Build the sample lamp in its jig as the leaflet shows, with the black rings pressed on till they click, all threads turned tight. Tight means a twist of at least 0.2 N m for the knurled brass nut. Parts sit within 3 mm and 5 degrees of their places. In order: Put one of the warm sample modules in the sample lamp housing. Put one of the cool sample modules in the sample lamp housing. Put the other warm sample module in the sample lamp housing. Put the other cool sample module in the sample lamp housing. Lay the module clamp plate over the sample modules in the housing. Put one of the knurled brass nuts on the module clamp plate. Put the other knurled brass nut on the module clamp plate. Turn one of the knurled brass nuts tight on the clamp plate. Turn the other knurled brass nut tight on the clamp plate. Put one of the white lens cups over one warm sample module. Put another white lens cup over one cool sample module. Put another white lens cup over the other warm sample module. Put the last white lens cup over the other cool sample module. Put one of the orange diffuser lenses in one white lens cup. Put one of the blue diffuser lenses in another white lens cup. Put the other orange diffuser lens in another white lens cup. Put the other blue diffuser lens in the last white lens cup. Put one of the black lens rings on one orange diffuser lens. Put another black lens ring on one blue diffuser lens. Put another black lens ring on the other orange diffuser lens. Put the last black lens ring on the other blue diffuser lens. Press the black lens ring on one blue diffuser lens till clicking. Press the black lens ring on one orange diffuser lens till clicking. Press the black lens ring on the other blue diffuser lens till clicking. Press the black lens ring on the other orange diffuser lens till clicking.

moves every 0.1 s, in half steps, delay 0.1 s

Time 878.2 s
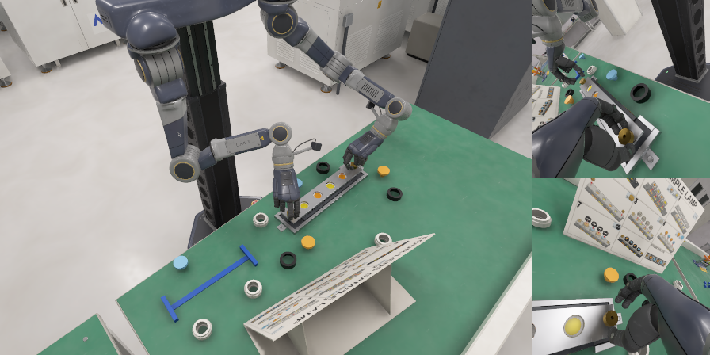C546 R511710420500600500512500401038t515520624i524574626m506573626r490540566l479539560e432680441 L570715473500600499592500539025t518473624i524431625m505434624r490457556l478458551e556659543

L496496500t498505500i500498500m501496501r500503504l501502503
L494490502502502500500t498505500m501495501r500502506l501502506
L494484502502504500500t498505500i500496500m501495501r500501504l500500504
L494476500l500500503
L496476500t499502500r500500502l500500502
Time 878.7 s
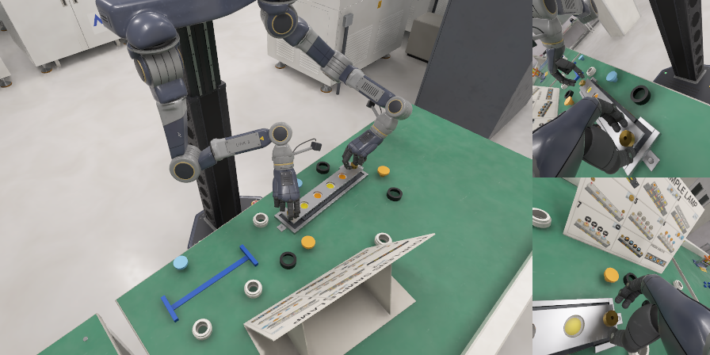C546 R511710420500600500512500401038t515520624i524574626m506573626r490540566l479539560e432680441 L570713473500600500593500537035t516478624i524428625m506428625r490460562l478460557e556659544

L498486502i500499500
Lr500500502
Lr500500502l501500501
Lr500500502
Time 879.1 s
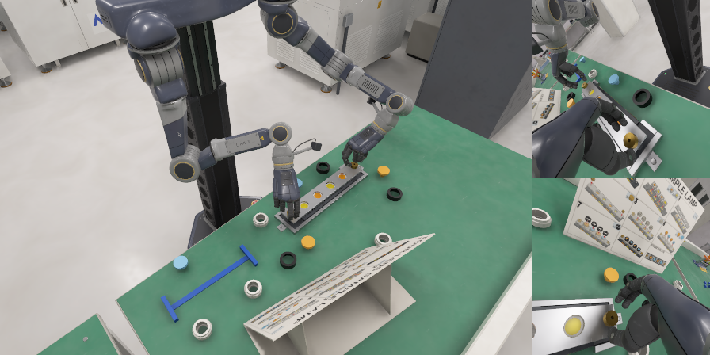C546 R511710420500600500512500401038t515520624i524574626m506573626r490540566l479539560e432680441 L570710473500600500593500537037t516480624i524427625m506427625r490460565l479460559e556658544

hold
Ll500501501
L498498498
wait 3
R498508502500488498500t500501500i500498499m500498499 L500492484500492500500t499507500i500492500m500492500
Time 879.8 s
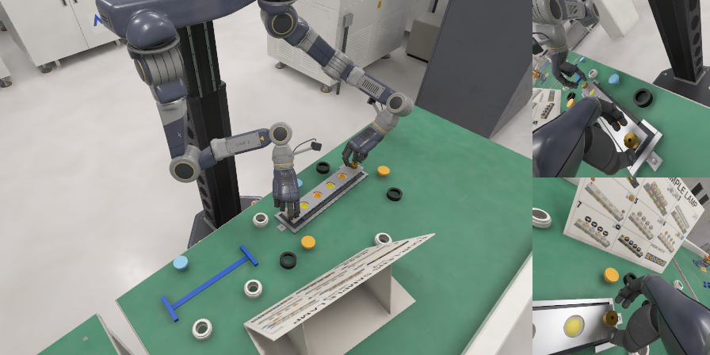C546 R511710420500600500512500401038t515520624i524574626m506573626r490540566l479539560e432680441 L570710473500600500593500537037t516480624i524427625m506427625r490460566l478461560e557658544

R500516504500474498500t501507499i499495499m500496499r500500499l500501499 L501484466500484500500t499511500i500489500m500488500
R498518504500468500500t501503500i499497500m500498500r500499500 L503486454500476500500m500490500
R496516502500470500500t501512498i499494499m500495499r500500498l501501498 L503490448500468500500
R498512500500482500500t500500501i500501500m500499500r500500501l501500500 L505494446500466498500
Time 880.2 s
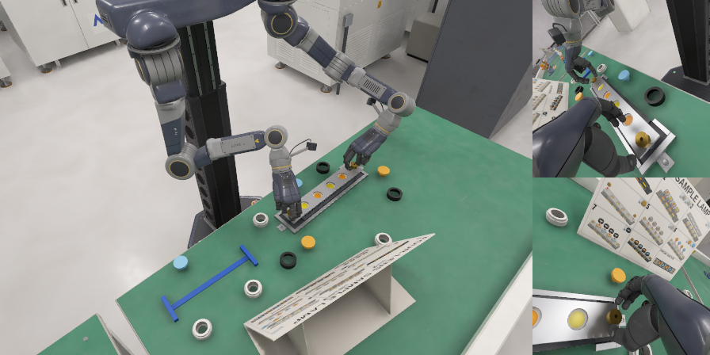C546 R511713420500600500531501405031t515524624i523570625m506570625r490540566l478539559e426682448 L571708465499600500586500550058t515489624i524417625m506416625r490460566l478461560e557658540

R498508500t500508498i500496499m500495498r500501499l500500499 L505496446498466498500
Rt501516495i500492498m500492497r500500497l500500498 L505498446498464500500e502502484
Rt503528489i499485496m500486495r500500497 L505498446500464500500
Rt503526490r500500497l501500498 L507496446500466498500
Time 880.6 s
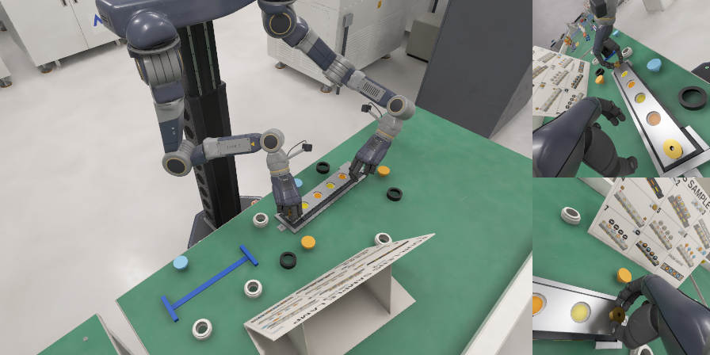C546 R511715420499600501536501407019t516530623i523564624m506565623r490540563l479540557e425682449 L572707453499600500570500572059t515490624i524416625m506416625r490460566l478461560e558659535

Rt502526490i498489497m499488496r500500497l501501498 L504498444498466498500
Rt502527490i498489497m499488496l501501498 L505498446498466498500
Rr500500497l500500498 L505498446500466500500
Rl500500498 L505498446500464500500
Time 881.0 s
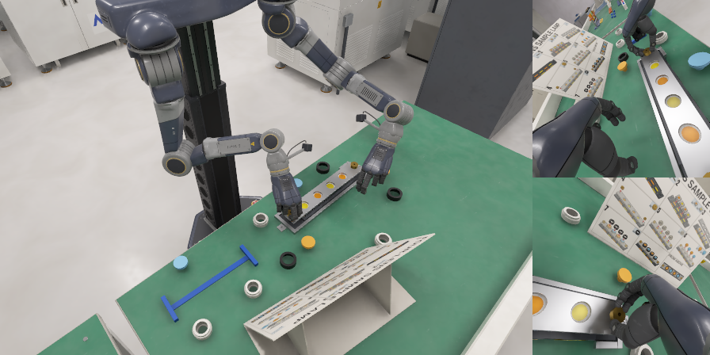C546 R511715420500600500536501407018t516531623i523563624m506564624r490540560l479541555e425682449 L574707441500600500549500587059t515490624i524416625m506416625r490460566l478461560e557660530

Ri499488496m500488495r500501497l500500498 L505498446500464498500
L505500446498466498500
R498500498500502498500t501527489l500501498 L505500446498466498500e505494472
R498500498500516498500r499501499 L505498446500466500500
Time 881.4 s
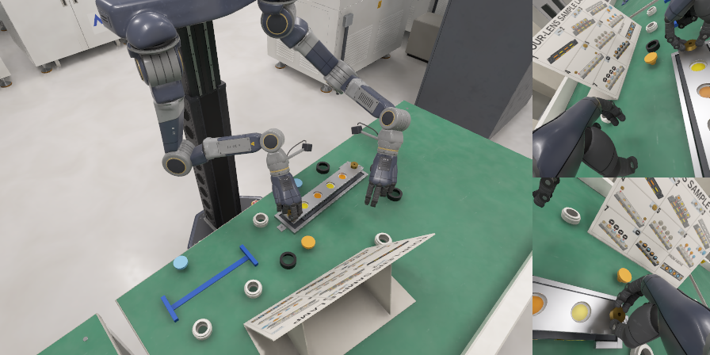C546 R511715420500600500536500407017t517531623i524563624m506564624r491541557l479541552e425682450 L575707428499600500523500597059t515490624i524416625m506416625r490460566l478461560e558659524

R498500498500530500500 L505498446500464500500
R498500498500540500500 L505500446500464498500
R496500496500548500500t503527489m499487495r500502499 L505502446500466498500
R496500496500550502500 L505502446500466498500
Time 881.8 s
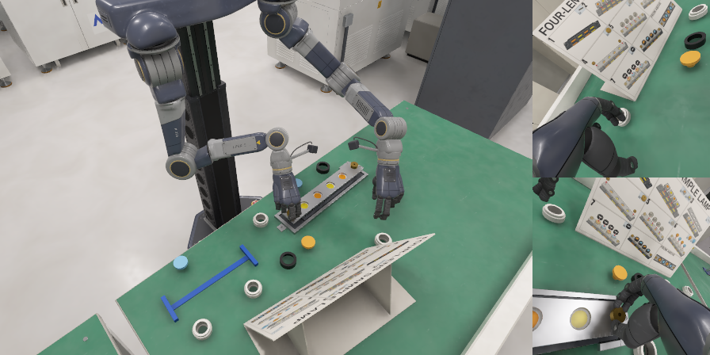C546 R512715420501600500513500401017t513531623i524562624m506565624r490542556l478541551e432681442 L577708416500600501496499600059t515490624i524416625m506416625r490460566l478461560e558658515

R494500498500546502500t507527489i498491497m499485494 L505502446498464498500
R494498498500530500500 L503506446498464498500
Rt511527489 L503510448500466500500
L501516456500468500500
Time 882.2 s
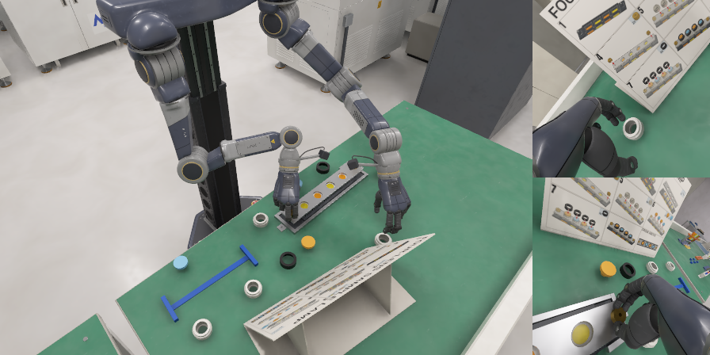C546 R512715420500600500488500401016t509532623i524561624m506565625r490543556l478541551e438679438 L579709404500600500470500595059t515490624i524416625m506416625r490460566l478461560e556655504

Rt513527489 L499522468500472498500
L500514484498484498500
hold
hold
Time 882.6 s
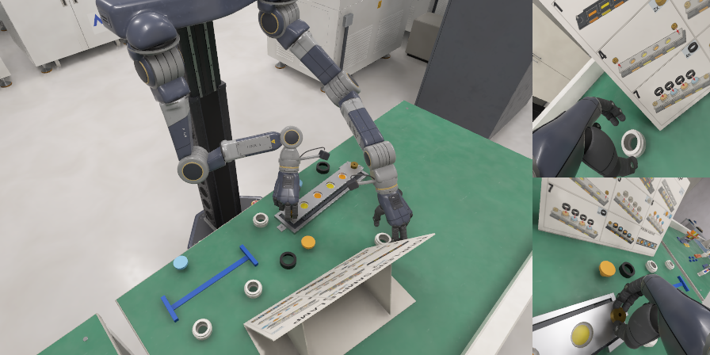C546 R512715420500600500488500401016t511532623i524561624m506565624r490543556l478541551e438679438 L579713398500600500455500589059t515490624i524416625m506416625r490460566l478461560e554655499

hold
Rt512527489i497491497m499485493
hold
Rt507514496i498495499m500492497
Rt499500500i501500500m501500500
Rt499499500i500501500m501502500
Rt499498500i500503500m500503500
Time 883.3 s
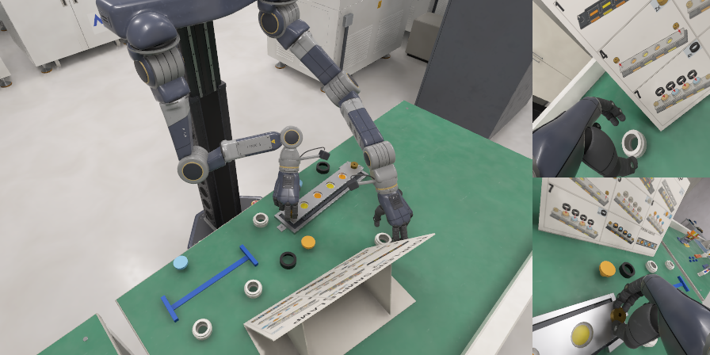C546 R512715420500600500487500401019t512530623i525562624m506565625r490543556l478541551e438679438 L579713398500600500455500589059t515490624i524416625m506416625r490460566l478461560e554655499

Rt500498499i500504500m500504500
Rm500502500
Rt500499499
Rt500499500i500500499
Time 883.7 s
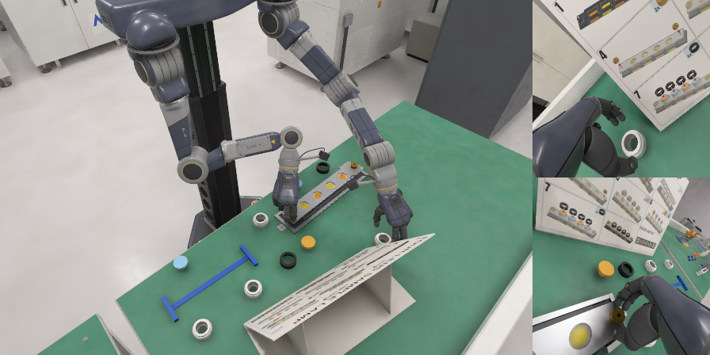C546 R511715420500600500486500401026t512527623i525566624m506569624r490543556l478541551e438679438 L579713398500600500455500589059t515490624i524416625m506416625r490460566l478461560e554655499

R498496502t501496501i500503500m500502500r500499502l501498502
R498490502t502496502i499504501m500503501r500498506l500498505
R498482500t503495501i499506501m500504500r500498504l501498505
R498474500m501503501r500497504l500499503
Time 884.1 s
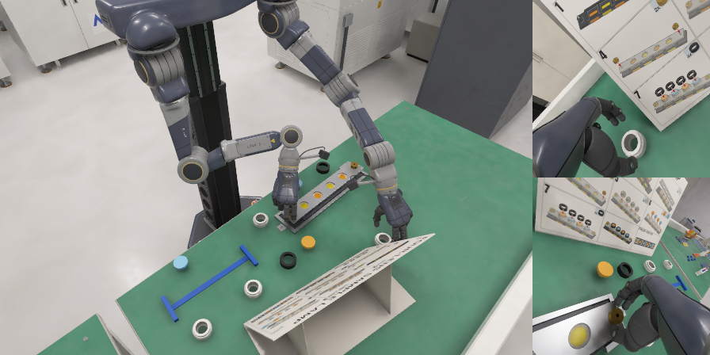C546 R511713420500600500486500401033t514523624i524570625m506572625r490541560l479539555e439679438 L579713398500600500455500589059t515490624i524416625m506416625r490460566l478461560e554655499

R498478500t501498500r500498504l500500502
R498488502i500501500l500500502
hold
Rr500500502l501500502
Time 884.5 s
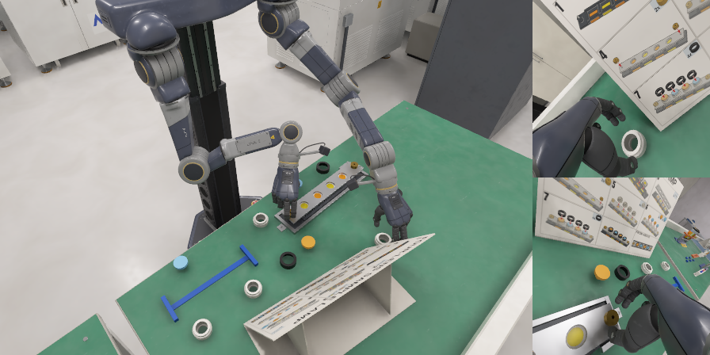C546 R511710420500600500486500401038t514520624i524573625m507573626r490539565l479539558e439679438 L579713398500600500455500589059t515490624i524416625m506416625r490460566l478461560e554655499

Rr500501501
Rr500501501l500500502
R500500500l500500501
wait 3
L500512504
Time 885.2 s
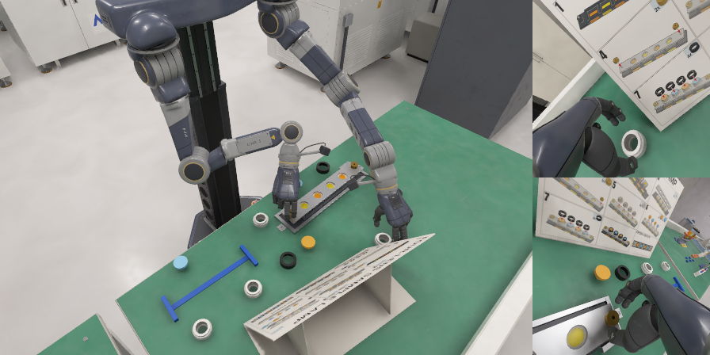C546 R511710420500600500486500401038t514520624i524573625m507573626r490540566l479539560e440679437 L579713398500600500455500589059t515490624i524416625m506416625r490460566l478461560e554655499

L502524506502500500500
L502530504
L500530502t500497500i500503500m500503500e496498490
L498526502t501493500l501500499
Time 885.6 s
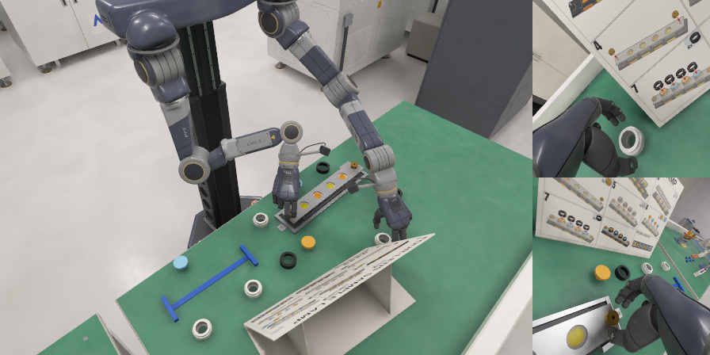C546 R511710420500600500486500401038t514520624i524573625m507573626r490540566l479539560e440679437 L580718399500600501455499589059t515490624i524416625m506416625r490460566l478461560e553655498

L498518502t500498500l501500500
L498510502
hold
hold
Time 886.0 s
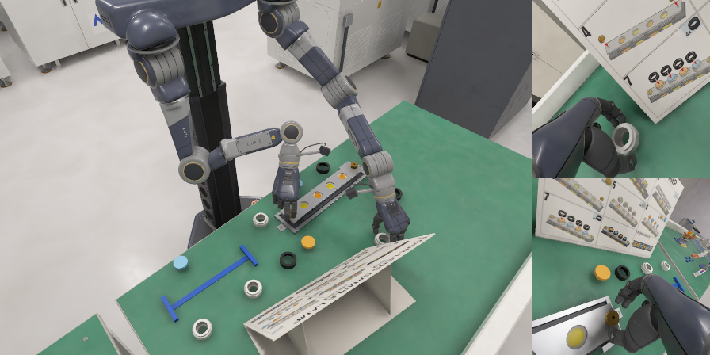C546 R511710420500600500486500401038t514520624i524573625m507573626r490540566l479539560e439679437 L580722399500600501455499589054t515488624i524419625m506418625r490460566l479461560e552656497

Lt500496500i500504500m500504500
Li500505500m500505500
Lt500495500i500505500m500505500
Lt500496500i500505500m500505500
Lt500496500m500505500
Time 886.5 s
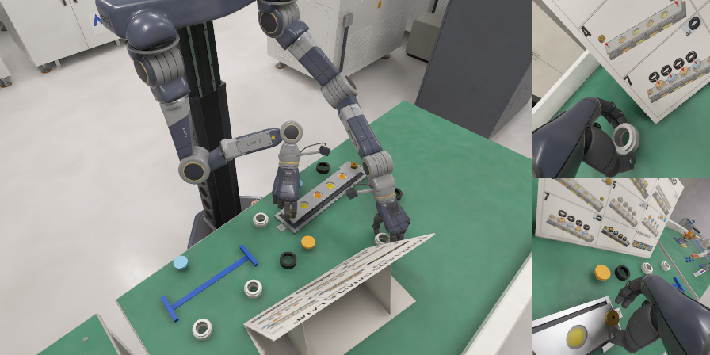C546 R511710420500600500486500401038t514520624i524573625m507573626r490540566l479539560e439679437 L580722399500600500455499589045t515484624i524424625m506423625r490460566l479461560e552656497

Lt500501500i500499500m500501500
Lt501492499i499502500m500503499r500500499l500500499
Lt501483497i499507499m500506498r500500497l500500497
Lt502477496i499511499m500510497
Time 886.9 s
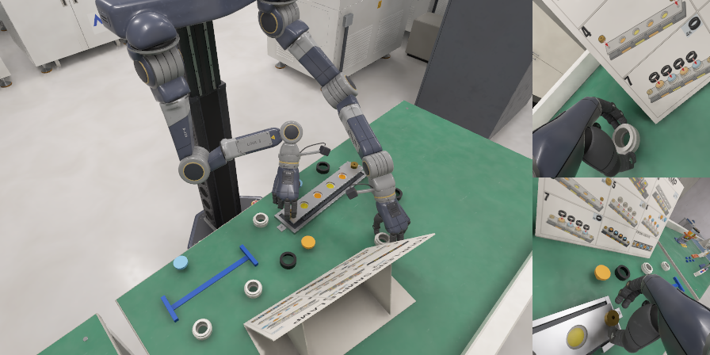C546 R511710420500600500486500401038t514520624i524573625m507573626r490540566l479539560e439679437 L580722399500600500455499589042t515482624i524425625m506425625r490460565l479461559e552656497

Lt501479496i499510498r500500497l501500497
Lt502479496i499512498m500512497r500500497l501499497
hold
Lr500500497l500500498
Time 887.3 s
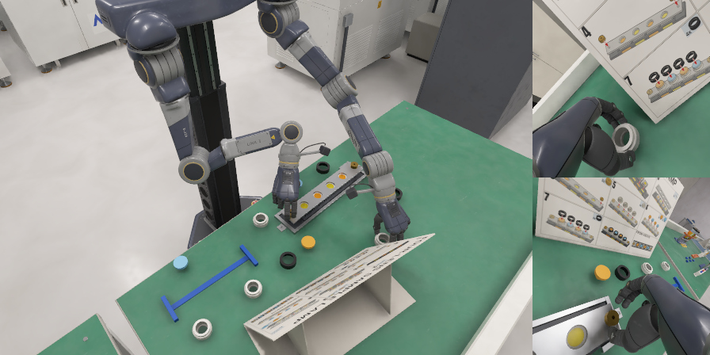C546 R511710420500600500486500401038t514520624i524573625m507573626r490540566l479539560e439678437 L580722399500600500455500589041t515482624i524425625m506426625r490460561l479460555e552656497

L498496502m500511497r500499497l500500498
L498478502
L498460504
L502448518t501478495r500499498l500499499
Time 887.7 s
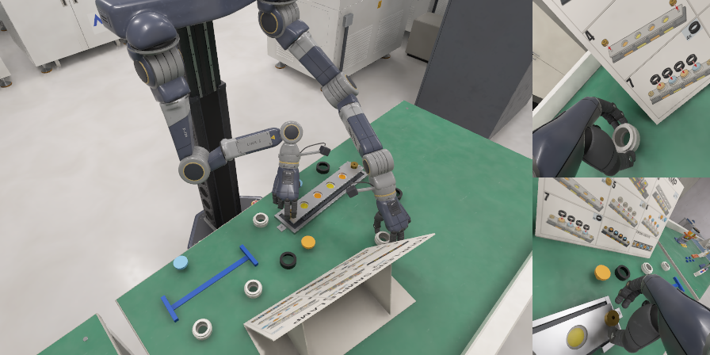C546 R511710420500600500486500401038t514520624i524573625m507573626r490540566l479539560e439678437 L580718399500600500455500589041t515482624i525426625m506426625r490459558l479460553e553655499

L509448538
L516462566
L520480589r500499499l500499499e510522580
L515494600e498526588
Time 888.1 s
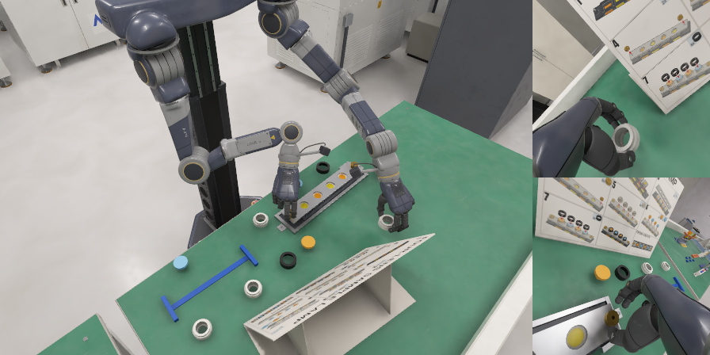C546 R511710420500600500486500401038t514520624i524573625m507573626r490540566l479539560e439679437 L584709412500600500455500589041t515482624i525426625m506426625r490458557l478459552e556659513

L505500600e484532586
L487500598e468536583
L469500595e454540579
L452500589e438540574
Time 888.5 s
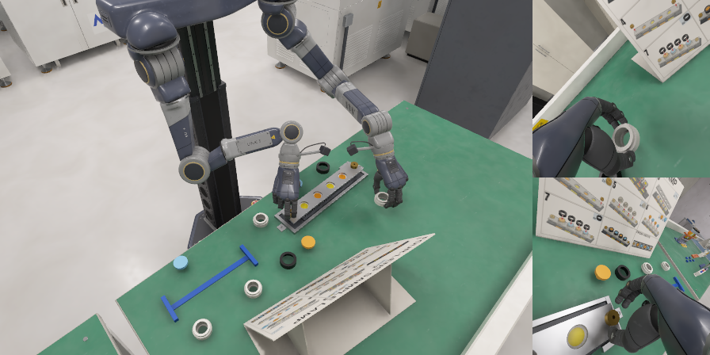C546 R512710420500600500486500401038t514520624i524573625m507573626r490540566l479539560e440679437 L582709434500600500455500589041t515482624i525426625m506426625r490458556l478459551e549667532

L442502586e424540564
L434502580e409540555
R498500500 L432502576e395538543
L438502566e403526535
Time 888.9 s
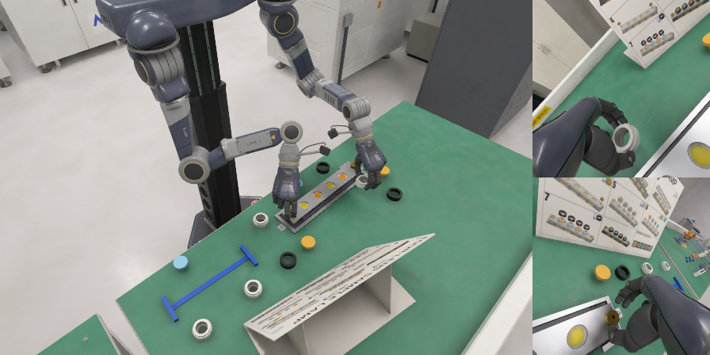C546 R511710420500600500486500401038t514520624i524573625m507573626r490540566l479539560e440679437 L569709452500600500455501589041t515482624i525426625m506426625r490458556l478459551e528677545

L445504554502500500500e443504546
L455510545e490484560
L465518537502500502500e514474562
L479516523e513480538
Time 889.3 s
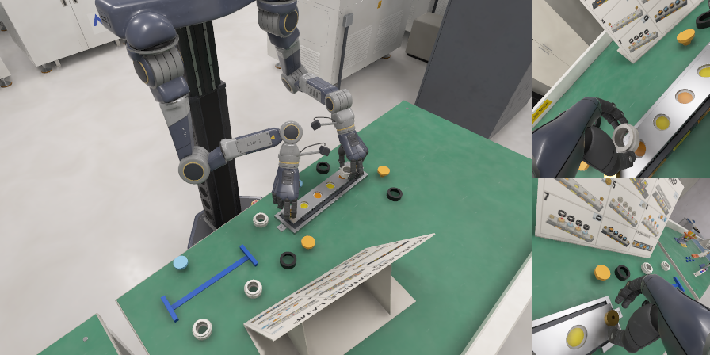C546 R511710420500600500486500401038t514520624i524573625m507573626r490540566l479539560e440679437 L559711462501600500454500589041t515482624i525426625m506426625r490458556l478459551e521674557

L490506508
Lt503478495i498511498r499499499
hold
hold
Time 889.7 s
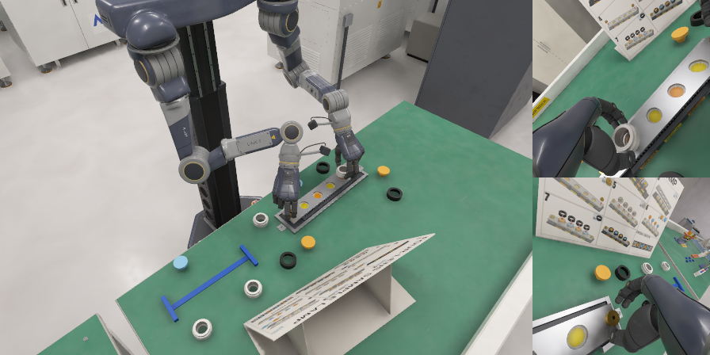C546 R512710420500600500486500401038t514520624i524573625m507573626r490540566l479539560e440678437 L558712463500600500454500589041t515482624i524425625m506426625r490457556l478458551e522673559

L500504502e508496502
L502508502e514492506
L500508502e516492508
L498508502e516492508
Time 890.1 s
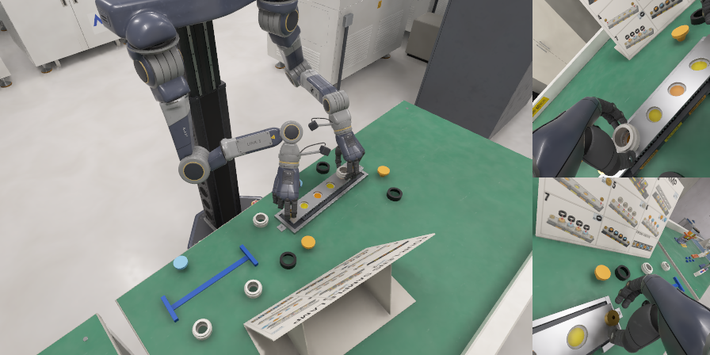C546 R512710420500600500486500401038t514520624i524573625m507573626r490540566l479539560e440678437 L559714463500600500454500589041t516482624i524425625m506426625r489457556l478458551e524672560

L496506500e516492506
L492504498e516492504
L492502498e516492504
L492502496e514492502
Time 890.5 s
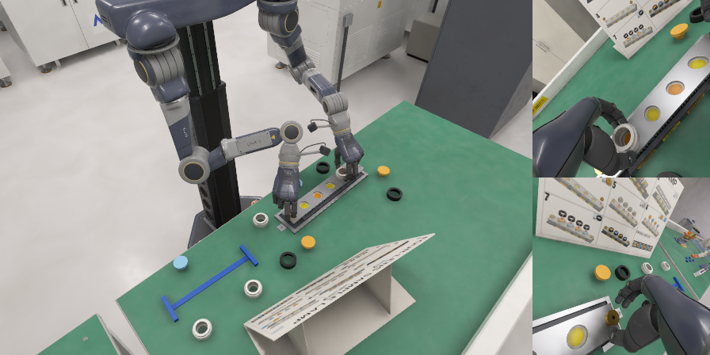C546 R511710420500600500486500401038t514520624i524573625m507573626r490540566l479539560e440679437 L558715463500600500454500589041t516482624i524425625m506426625r489457556l478458551e528670562

L494502498e516490504
L498500502e518490505
L500502502e518490505
L500504502e518488504
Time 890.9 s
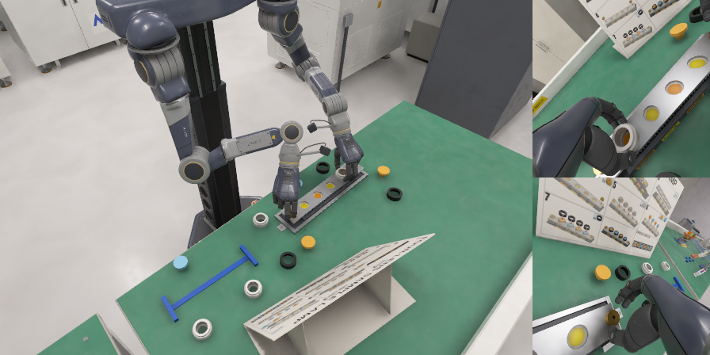C546 R512710420500600500486500401038t514520624i524573625m507573626r490540566l479539560e440679437 L558715463500600500454500589041t516482624i524425625m506426625r489457556l478458551e531668563

Le512492502
Lt501478495m500510497
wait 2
Lt500487498i499507499m500506499
Lt500498500i500501500m500501500
Lt500501500i500499500m500499500
Lt500502500i500497500m500497500
Lt500503500i500496500m500496500
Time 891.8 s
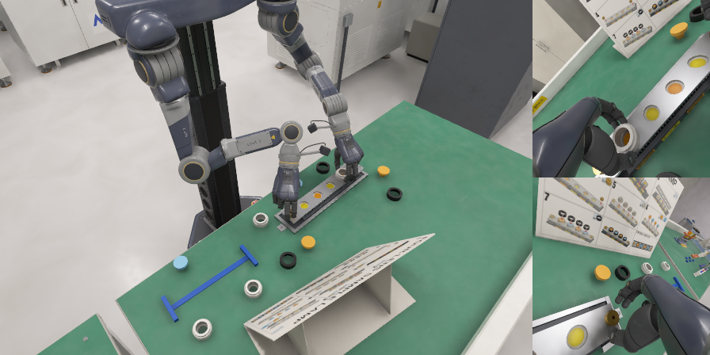C546 R511710420500600500486500401038t514520624i524573625m507573626r490540566l479539560e440679437 L558716463500600500454500589045t516484624i524423625m506424625r489457556l478458551e533667563

Lt500505500i500494500m500493500r500501501l500501501
Li500494500r500501502l500500503
Li499494500m500497500r500502506l500501503
Li499499500r500501504l501502506
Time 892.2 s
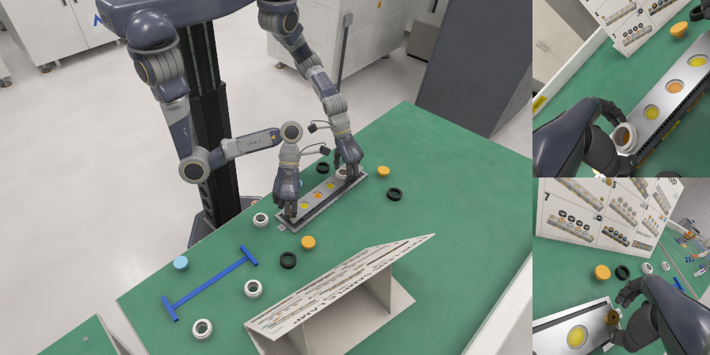C546 R512710420500600500486500401038t514520624i524573625m507573626r490540566l479539560e440679437 L558716463500600500454500589056t515488624i524417625m506418625r490458558l478459553e533667563

Li500501500r501503504
R496492500 L496492500t500502500i501500500m500498500r501502503l500500503
R496472496500496500500 L494474498i500499500r500501503l501500502
R492454488500488500500e498496484 L482464491r500500502
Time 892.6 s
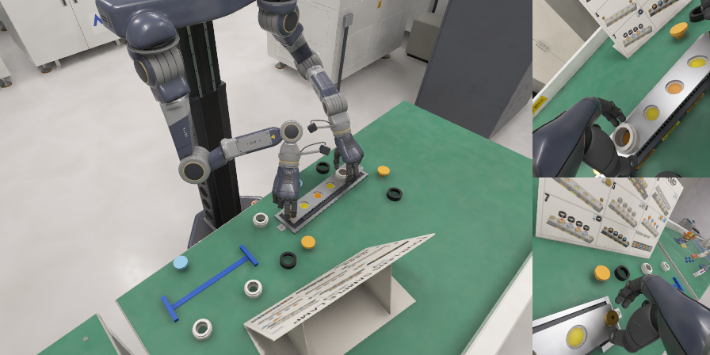C546 R511707420500600500488500401038t514520624i524573625m507573626r490540566l479539560e440678437 L558713463500600500454500589058t515490624i524417625m506416625r490461563l478461558e533667563

R485442472500478500500 L451474477
R475440453500472500500 L425488462r500499501l500500501
R464450431500468500500 L411494454r500499501
R458462417500466500500 L405496453
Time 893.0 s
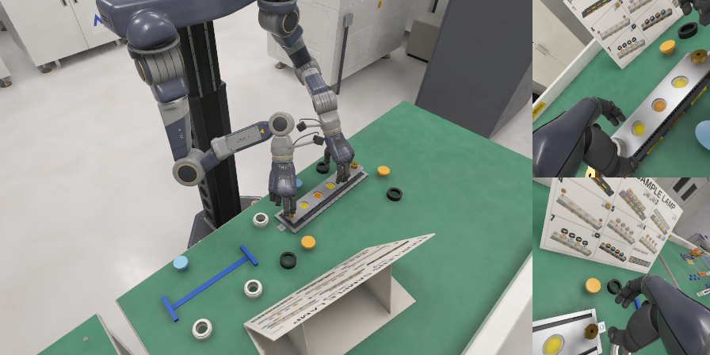C546 R507695409500600500508500400038t514520624i524573625m507573626r490540566l479539560e434679435 L544710455500600500454500589059t515490624i523416625m506416625r490460565l479461560e530672556

R456474411500464500500 L403498451r500499501
R455484409498464500500 L403498451
R453490407498464500500 L405500453e436532438
R453494407498464500500 L405500451
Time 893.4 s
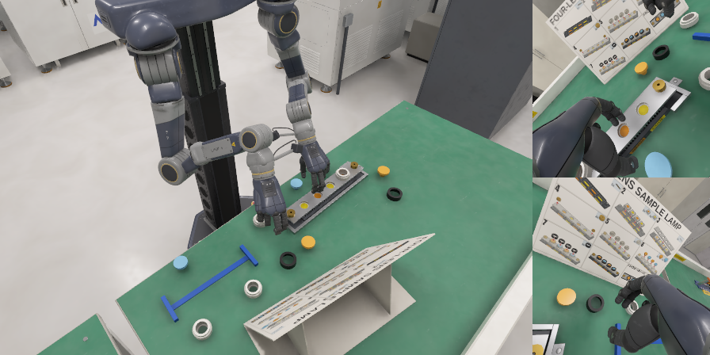C546 R497691389500600501535501406038t514520624i524573625m507573626r490540566l479539560e425680438 L523710444500600500454500589059t515490624i523416625m506416625r490460566l479461560e519680543

R453496407498466500500e474494483 L405500449
R455500409500466500500 L406498447
R460504417500468500500 L410498444
R464506431498472498500 L416500442e400492445
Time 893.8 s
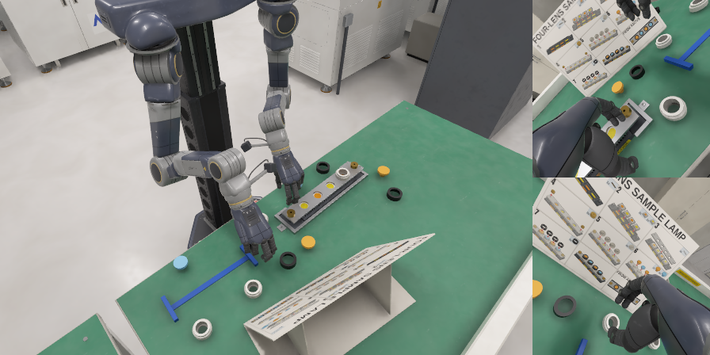C546 R487692369500600501558501418038t514520624i524573625m507573626r490540566l479539560e420678432 L502710432500600501454499589059t515490624i523416625m506416625r490459566l479461560e497682530

R473512449498478498500 L426500444e405482449
R483514468498486500500 L439504450e417478458
R494506488 L453514463
R500500500500498500500 L473516479
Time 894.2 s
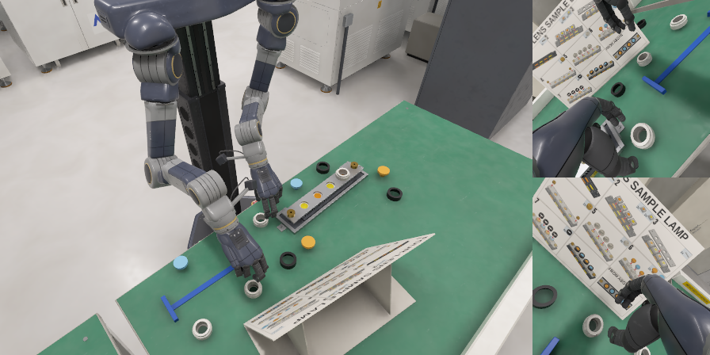C546 R483694360500600500567500425038t514520624i524573625m507573626r490540566l479539560e417677430 L488711420500600501454499589059t515490624i523416625m506416625r490459566l479461560e480678520

R502498504 L488510492
hold
hold
hold
hold
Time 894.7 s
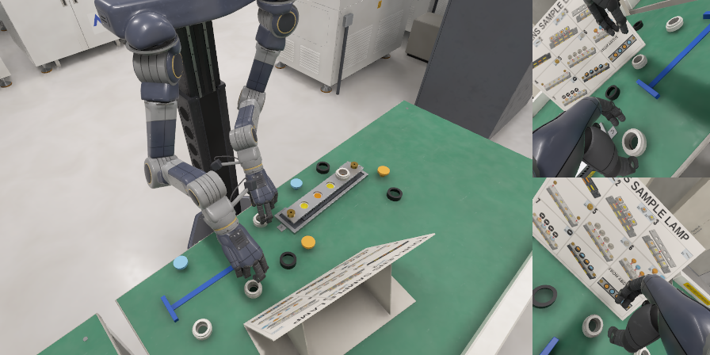C546 R483694360500600500567500426038t514520624i524573625m507573626r490540566l479539560e417677430 L487713419500600500454500589059t515490624i523416625m506416625r490459566l479461560e479678520

hold
R502498504 L502500504
R502498506 L504500506
hold
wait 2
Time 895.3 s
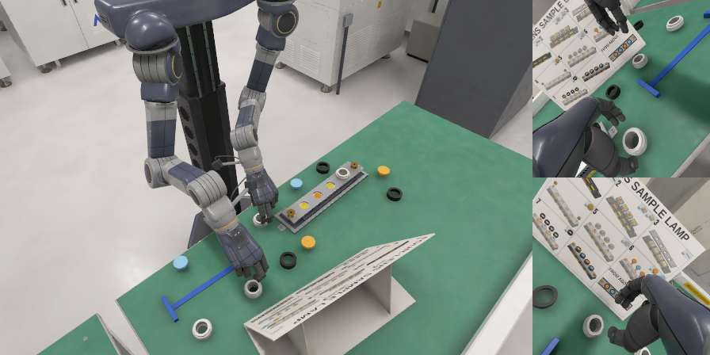C546 R484694361500600500567500426038t514520624i524573625m507573626r490540566l479539560e418677430 L487713420500600500454500589059t515490624i523416625m506416625r490459566l479461560e479678520

L500510502
L502522500
L502530500
L502530502t500497500i500503500m500503500
